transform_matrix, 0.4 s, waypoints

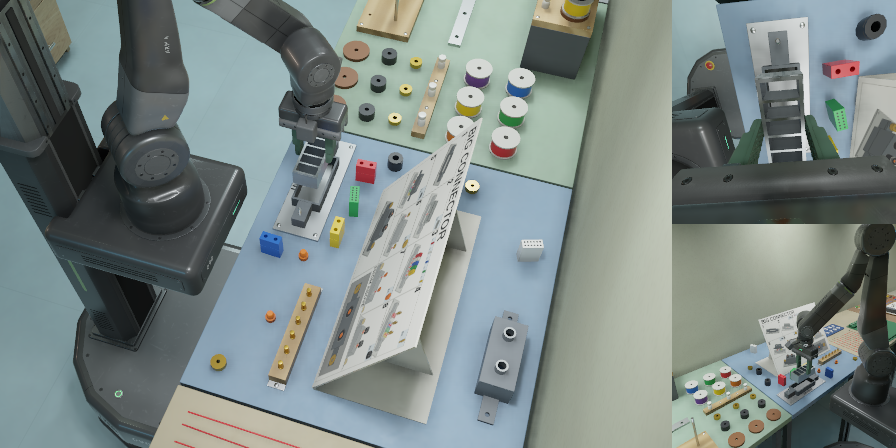R 303 146 109, 0 0 -100, 100 -1 0, 47. Base. Camera 604 -683 1188, -17 53 -83, 95 30 0
matrix: 0.015 1.000 -0.002 0.303 1.000 -0.015 0.000 0.146 0.000 -0.002 -1.000 0.109; gripper: 0.047
base: 0.000 0.000 0.000

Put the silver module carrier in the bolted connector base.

matrix: 0.014 1.000 -0.002 0.303 1.000 -0.014 0.000 0.146 0.000 -0.002 -1.000 0.076; gripper: 0.037
